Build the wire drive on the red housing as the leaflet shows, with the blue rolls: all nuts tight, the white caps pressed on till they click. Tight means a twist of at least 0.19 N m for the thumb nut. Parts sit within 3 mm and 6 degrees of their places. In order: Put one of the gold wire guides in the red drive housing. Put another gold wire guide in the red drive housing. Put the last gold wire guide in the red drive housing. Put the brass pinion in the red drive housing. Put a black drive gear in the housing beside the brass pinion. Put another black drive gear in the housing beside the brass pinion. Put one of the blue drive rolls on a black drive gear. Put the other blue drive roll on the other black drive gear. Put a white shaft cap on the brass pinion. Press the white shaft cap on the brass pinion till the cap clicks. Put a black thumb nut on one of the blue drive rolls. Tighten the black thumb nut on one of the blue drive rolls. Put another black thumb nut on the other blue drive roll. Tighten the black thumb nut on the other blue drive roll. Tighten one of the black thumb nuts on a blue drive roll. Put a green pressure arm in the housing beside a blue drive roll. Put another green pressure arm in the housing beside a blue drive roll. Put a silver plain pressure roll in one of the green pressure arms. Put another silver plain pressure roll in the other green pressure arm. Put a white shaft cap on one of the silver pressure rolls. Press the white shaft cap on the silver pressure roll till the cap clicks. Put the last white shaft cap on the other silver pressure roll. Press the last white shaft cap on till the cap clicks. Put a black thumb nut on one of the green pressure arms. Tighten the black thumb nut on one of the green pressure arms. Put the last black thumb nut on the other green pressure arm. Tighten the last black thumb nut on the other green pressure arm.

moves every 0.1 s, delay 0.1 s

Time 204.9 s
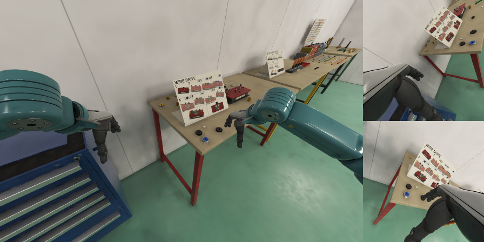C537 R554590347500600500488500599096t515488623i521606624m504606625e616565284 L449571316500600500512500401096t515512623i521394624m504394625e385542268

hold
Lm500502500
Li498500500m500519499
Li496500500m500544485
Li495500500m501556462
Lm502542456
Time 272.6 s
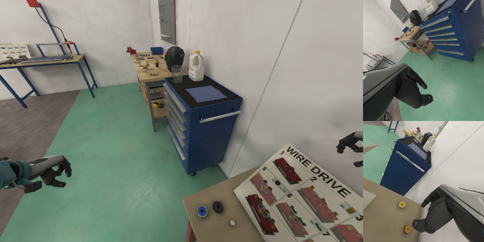C537 R649594322499600499495500600024t515520624i515574625m507544574e635519232 L400609308501600500512500401009t515471625i516436626m506457574e368546221

R532546514500508499500
R527549511500507499500
R519550508501506499500
R512548505501505499500
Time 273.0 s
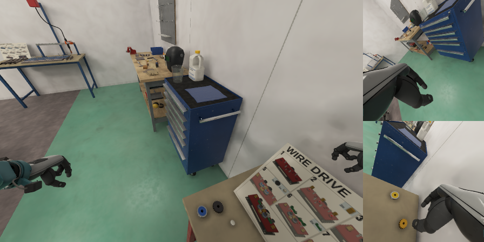C537 R661613328500600500505500600024t515520624i515574625m507544574e638533243 L400609308501600500512500401009t515471625i516436626m506457574e368546221

R506538503
R502526501
R501513500500501500500
R500505500
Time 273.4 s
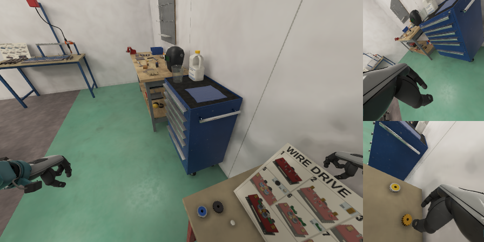C537 R663627329500600500508500600024t515520624i515574625m507544574e638543248 L400609308501600500512500401009t515471625i516436626m506457574e368546221

hold
hold
R500500500
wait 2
R501507500
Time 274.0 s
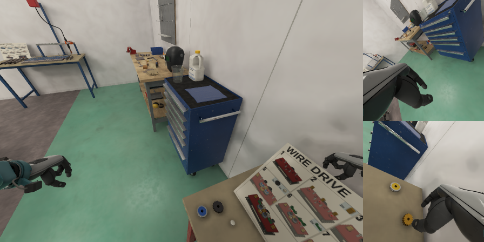C537 R663628329500600500509500600024t515520624i515574625m507544574e638544249 L400609308501600500512500401009t515471625i516436626m506457574e368546221

R501515501
R501522501
R501525501499500499500
R501526501
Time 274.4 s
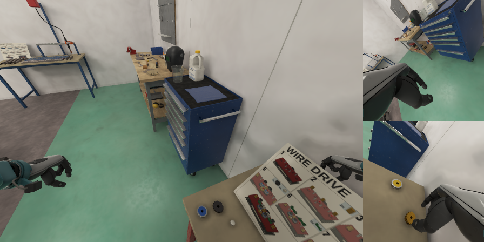C537 R664635329500600500509500600024t515520624i515574625m507544574e637547251 L400609308501600500512500401009t515471625i516436626m506457574e368546221

R501525501
R501521500
R500516500
R500509499
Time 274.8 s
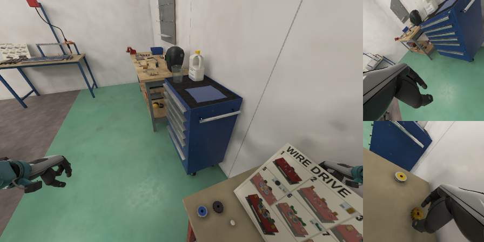C537 R664644329500600499509500600024t515520624i515574625m507544574e635554255 L400609308501600500512500401009t515471625i516436626m506457574e368546221

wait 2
R500500500
hold
Rt500504500i500495500
hold
Rt500504500i500495500
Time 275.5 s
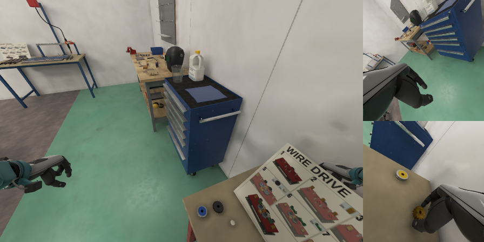C537 R664646329501600500509500600023t516521624i515573625m507544574e635556255 L400609308501600500512500401009t515471625i516436626m506457574e368546221

Rt500504500i500495500
Ri500495500
Rt500499500i500499500
Rt500506499i501493498m500500499
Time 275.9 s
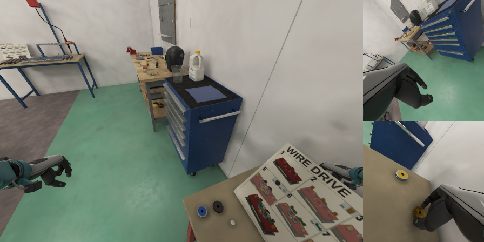C537 R664646329501600500509500600016t516524624i515568626m507544574e635556255 L400609308501600500512500401009t515471625i516436626m506457574e368546221

Rt501514497i502486496m500500497
Rt501520495i502481494
Rm500500497
R500495500t501519494i503481494m500500497
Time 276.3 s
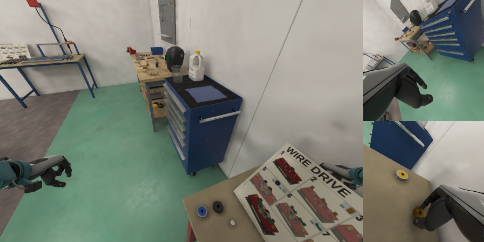C537 R664646329501600500509500600014t516526624i515566625m507544571e635556255 L400609308501600500512500401009t515471625i516436626m506457574e368546221

R500486500500499500500m500500497
R498474497500497500500m500500497
R495463492500493500500m500500497
R490459483500489501500
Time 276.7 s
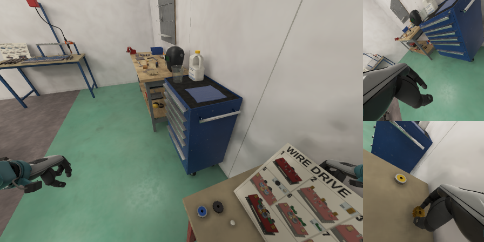C537 R664638328501600499506500600013t516526624i516566625m507544568e636552253 L400609308501600500512500401009t515471625i516436626m506457574e368546221

R484461474500485501500t501518495m500500497
R479467465500483500500
R477473460500483500500e500470463
R476479458500484501500m500501498e498481458
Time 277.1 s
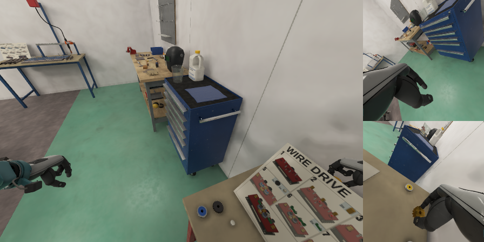C537 R657623317502600500485500599014t516526624i516566625m507544565e638535243 L400609308501600500512500401009t515471625i516436626m506457574e368546221

R476485459500486502500e497491458
R480490465499489501500e495494462
R485493474499493501500e496498473
R491496484e497500483
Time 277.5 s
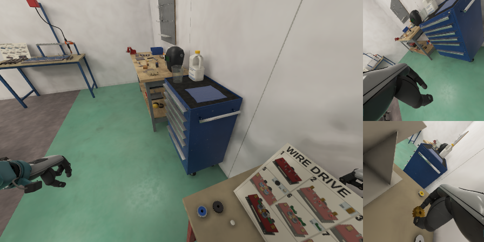C537 R648617301501600500468500595014t516526624i516566625m507545563e637529226 L400609308501600500512500401009t515471625i516436626m506457574e368546221

hold
hold
hold
R500500500 B497499497
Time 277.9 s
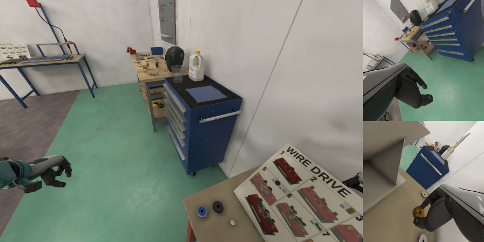C537 R647616298500600500466500594014t516526624i516566625m507545563e636529222 L400609308501600500512500401009t515471625i516436626m506457574e368546221

B488495487
B475491473
B462487460
B452484450
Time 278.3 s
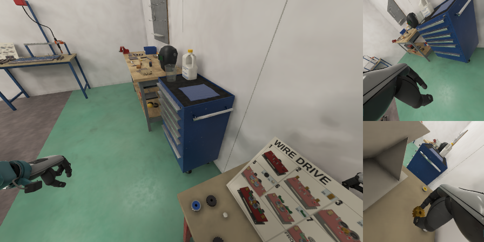C538 R647616298500600499466501594014t516526624i516566625m507545563e635529225 L400609307501600499512499401009t515471625i516436626m506457574e367546220

B446481443
B443481439
B443481439
B447482442
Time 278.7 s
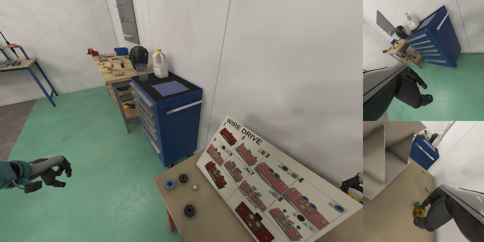C537 R647617298500600499466500594014t516526624i516566625m507545563e634529228 L400609308501600500512500401009t515471625i516436626m506457574e366546220

B453484449
Rt502519495 B462487460
B474491472
B487496486
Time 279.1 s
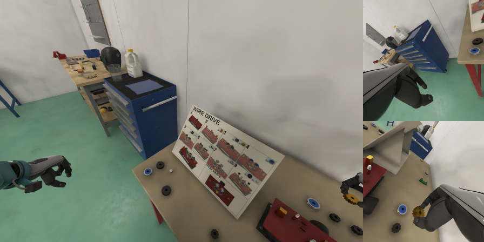C537 R647617299500600500466500594014t516526624i516566625m507545563e635529225 L400609308501600500512500401009t515471625i516436626m506457574e367546221

B495497492
B491491486
B481481472
B470472459
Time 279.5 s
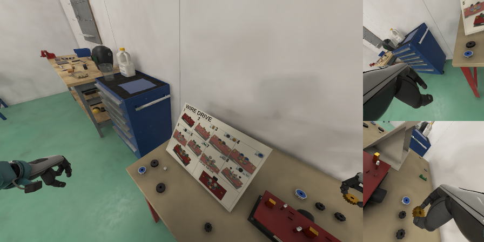C538 R647616298500600499466501594014t516526624i516566625m507545563e636529223 L401610307501600499512499401009t515471625i516436626m506457574e368545219

B461465449
B456461442
B454460438
B454461439
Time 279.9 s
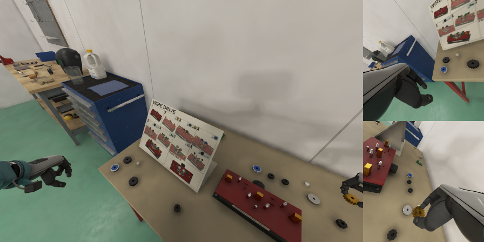C537 R647616298500600499466501594014t516526624i516566625m507545563e633529227 L400609308501600500512499401009t515471625i516436626m506457574e365546219

B457464443
B463468450
B471474460
B481482473
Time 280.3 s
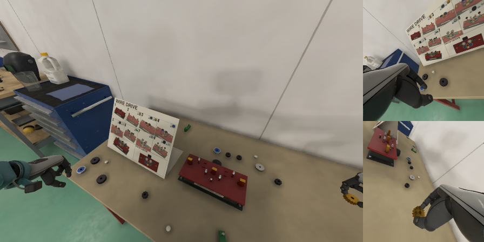C537 R647617299500600500466500594014t516526624i516566625m507545563e634529226 L400609308501600500512500401009t515471625i516436626m506457574e366546220

B491492487
hold
hold
hold
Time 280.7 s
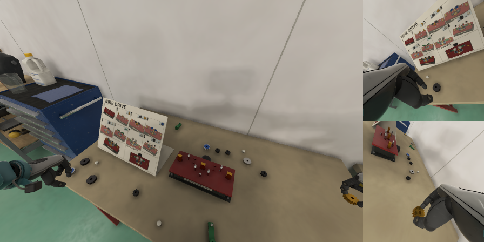C537 R647616299500600500466500594014t516526624i516566625m507545563e636529221 L400609308501600500512500401009t515471625i516436626m506457574e368546221

hold
hold
hold
hold
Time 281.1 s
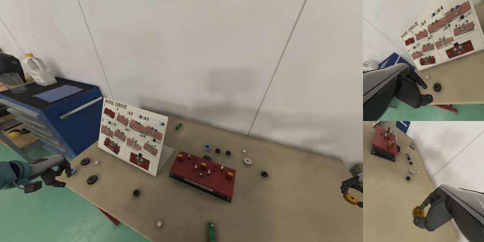C537 R647617298500600500466500594014t516526624i516566625m507545563e636529222 L400609308501600500512500401009t515471625i516436626m506457574e368546221

hold
R491500502500499500500
R479499505500497500500
R466498508500495500500
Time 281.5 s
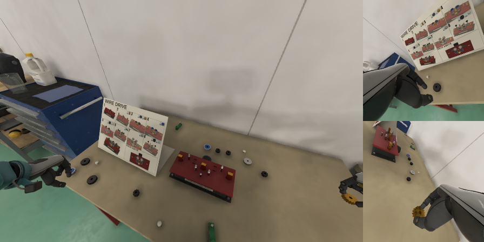C537 R644617299500600500465500594014t516526624i516566625m507545563e636529222 L400609308501600500512500401009t515471625i516436626m506457574e368546221

R456498510500493500500
R449499512500491500500
R446499513500489500500
R446498513500488501500
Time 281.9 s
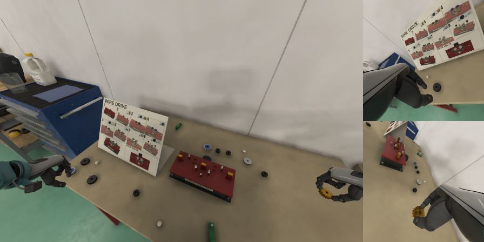C537 R626616303501600499455501589014t516526624i516566625m507545563e636525225 L400609308501600500512500401009t515471625i516436626m506457574e368546221

R446498513500487501500
R446499512500486500500e501498528
R445499513501485500500
R445499513500485501500
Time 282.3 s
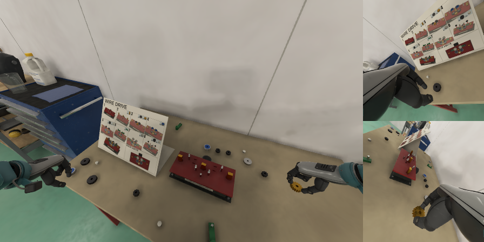C537 R603616308501600499439501579014t516526624i516566625m507545563e636524235 L400609308501600500512500401009t515471625i516436626m506457574e368546221

R445499513500485501500
R445499512500484500500
R445499513501484500500
R446500513501485500500
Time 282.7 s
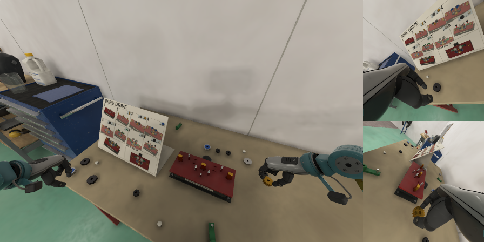C537 R580615313501600499423501563014t516526624i516566625m507545563e637533246 L400609308501600500512500401009t515471625i516436626m506457574e368546221

R446500513500486501500
R446500513500486501500
R446500513501486500500
R446502512501487500500
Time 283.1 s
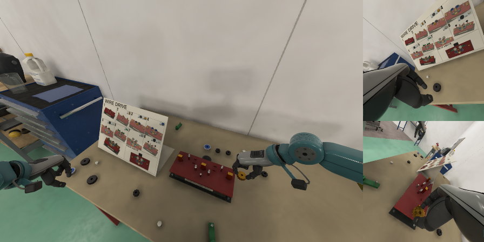C537 R558615318500600500411500546014t516526624i516566625m507545563e633558259 L400609308501600500512500401009t515471625i516436626m506457574e368546221

R446503512500488500500
R446504512500489500500
R448506512500490500500
R455510510501492500500
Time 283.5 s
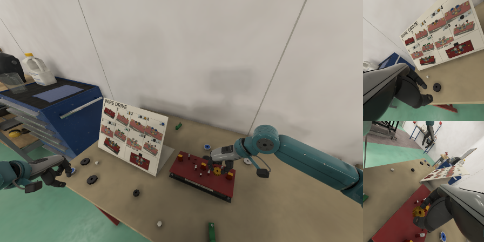C537 R535617323501600500405501530014t516526624i516566625m507545563e618576275 L400609308501600500512500401009t515471625i516436626m506457574e368546221

R466513508501494500500
R481515504
R493515501500499501500
R499510500
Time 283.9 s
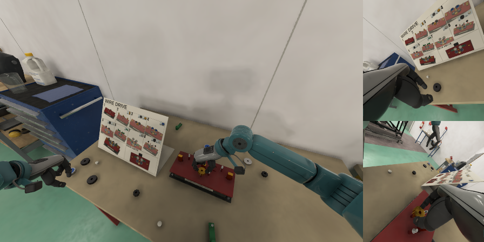C537 R523623326501600500403501523014t516526624i516566625m507545563e606583283 L400609308501600500512500401009t515471625i516436626m506457574e368546221

hold
hold
R500500500
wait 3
R500501500
R500503500501500500500
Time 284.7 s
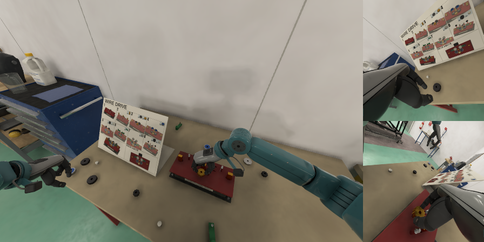C537 R523625326500600500403500523014t516526624i516566625m507545563e605584282 L400609308501600500512500401009t515471625i516436626m506457574e368546221

R500505500
R500506500
R500508500
R499509500
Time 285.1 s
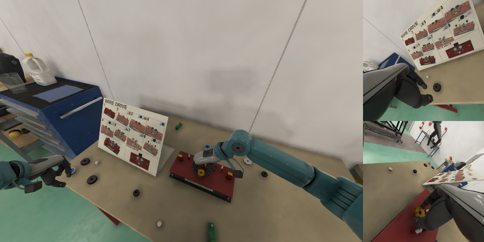C537 R523626326500600501403500523014t516526624i516566625m507545563e605585282 L400609308501600500512500401009t515471625i516436626m506457574e368546221

R499510500
R500510500
R500507500
hold
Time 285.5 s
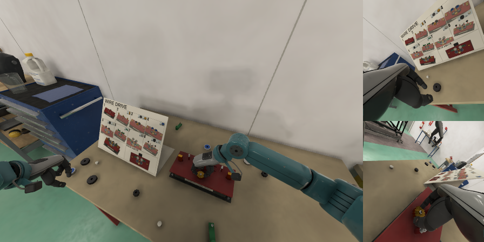C537 R523630326500600501403500523014t516526624i516566625m507545563e605586281 L400609308501600500512500401009t515471625i516436626m506457574e368546221

hold
Rt501514496i501486496 L499503508500497500500t500502500i500498500
Rt500505499i500495499 L498507516500494500500t500508500i500492500
Rt500499500i500501500 L496511524500490500500t500513500i500487500
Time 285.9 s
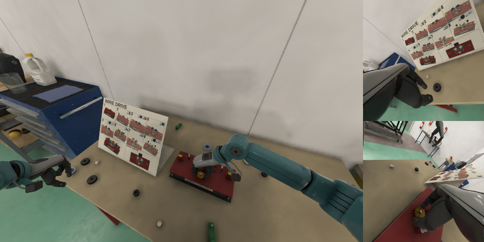C537 R523631326500600501403500523014t516526624i516566625m507545563e605587281 L400610309501600500513500401010t515471625i516436626m506457574e368547222

R500499500t500499500i501501500 L495514528500487500500t500512500i500488500
R501492500t500499500i501502500 L496517527500484501500
R502482500500502500500t500498500i500502500 L496520525500483501500
R507471501500508500500i500502500 L497524521501482501500
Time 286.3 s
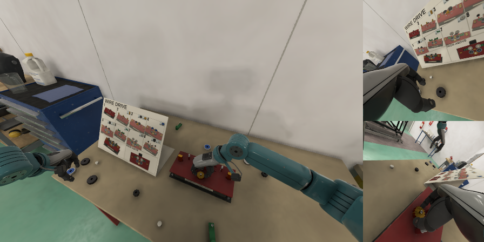C537 R523630326500600501403500523017t516524624i516568625m507545563e605586281 L398615319501600500530499405029t515483625i516423626m506457574e370558232

R514465501500513500500i500502500m500499505e516483500 L498528517501483501500
R523468501500516500500t499499500m500498507 L499532511500484501500
R528476501499518500500t499499500i499501500m499499509 L499533507500486501500
R530484502499518500500i499501500 L499528504500491501500
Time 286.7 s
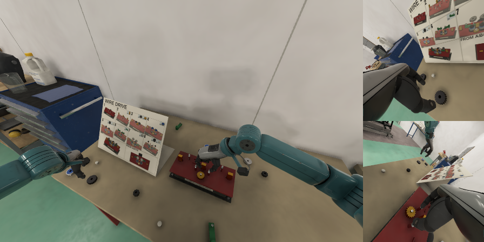C537 R529617326501600502408500538019t516523624i516571625m507544567e611580280 L397626327501600500553499415030t515485625i516422626m506457574e375569241

R530488502500518500500m500501504 L500520501501496500500
R530491501500518500500 L500510500
R530493501500518500500 L500504499
R530495502500518500500m500500501 L500501500
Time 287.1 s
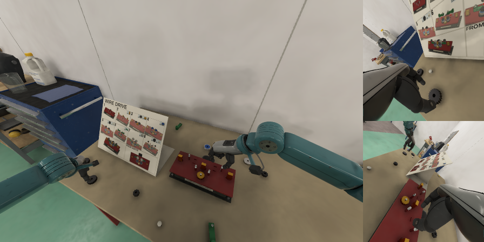C537 R541611327501600501421500561020t515522624i515572625m507544573e620574274 L397635328501600500560500420030t515485625i516422626m506457574e378574243

R529496502500519500500
R529497502499519500500
R530498502499518500500
R531498501500518500500
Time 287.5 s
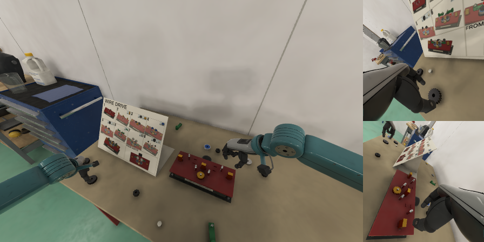C537 R553609328500600500440500580020t515522624i515572625m507544574e627569267 L397635328500600501560500420030t515485625i516422626m506457574e378574243

R532498501500518500500
R533499502500518500500
R535500502500518500500
R537500502500517500500
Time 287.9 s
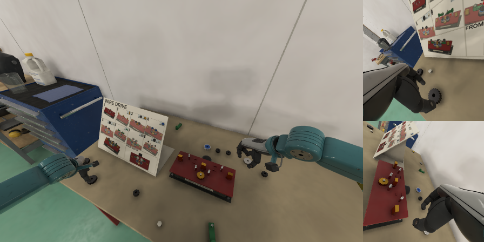C537 R567609329500600500463500593020t515522624i515572625m507544574e632560260 L397635328500600501560500420030t515485625i516422626m506457574e378574243

R537500502500516500500
R531501502500512499500
R522500501500507499500
R512500501500503500500
